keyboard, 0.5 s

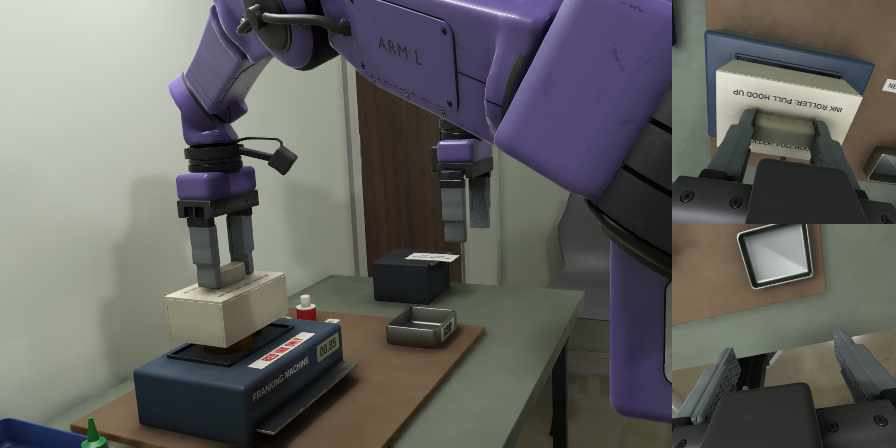R 175 171 910, 0 100 0, 49 0 87, 94. L -146 182 780, 0 100 0, 47 0 88, 55. Base. Camera 1154, -1 17 99, 100 7 0

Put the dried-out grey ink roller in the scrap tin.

R> a80 r1 s28 x10 L> a2 r35 s7 x10
